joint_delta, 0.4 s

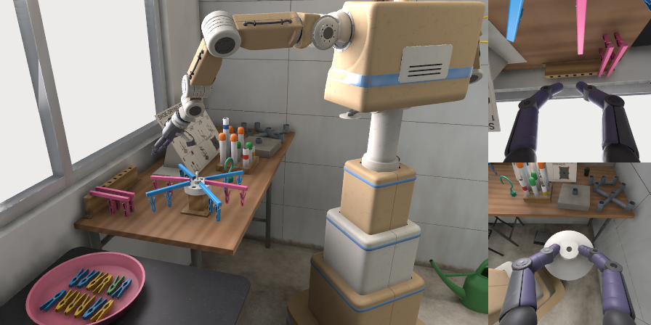R joints 24 53 -60 130 -25 -38 151, 339 -119 234, 49 58 -65, 76 -64 0, 27, tips 0 -23 146, 0 21 146. L joints 3 94 -55 89 -9 -24 42, 294 737 196, 43 48 -76, -74 67 0, 20, tips 0 18 146, 0 -18 147. Torso joints 679. Base. Camera -937 905 648, 86 -35 -38, -38 -93 -1

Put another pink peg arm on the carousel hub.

R499501500500501500499485t500507498i500490496 L504473509462519496471500t500500500i500500500
